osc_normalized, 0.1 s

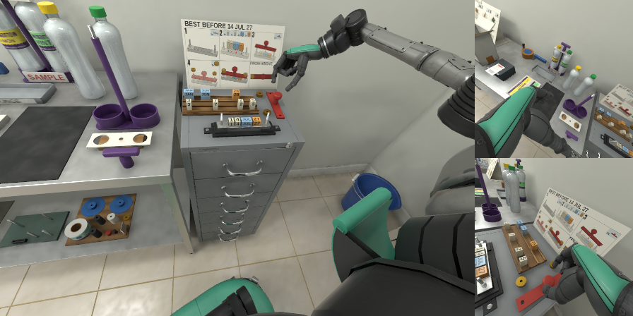R 557 -478 943, -7 40 -91, 96 28 5, 26, tips 15 19 124, 15 75 126, 6 44 74, -10 40 66, -21 39 59. L 491 172 1191, 11 -72 -68, -88 -39 27, 96, tips 15 12 123, 21 -106 124, 4 -106 125, -13 -107 122, -28 -104 102. Base. Head -31 40. Camera 159 -44 1222, 51 -39 -76, -50 -86 10

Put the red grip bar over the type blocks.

[0.024, 0.041, 0.002, 0.007, 0.010, 0.010, 0.46, 0.000, 0.000, 0.000, 0.000, 0.000, 0.000, 0.000, 0.000, 0.000, 0.000, 0.000, 0.000, 0.000, 0.000, 0.000, 0.000, 0.000, 0.000, 0.000, 0.000, 0.000, -1.00, 0.000, 0.000, 0.000, 0.000, 0.000, 0.000, 0.000, 0.000, 0.000, 0.000, 0.000, 0.000, 0.000, 0.000, 0.000, -0.010, -0.021, -0.011, 0.000, 0.000]
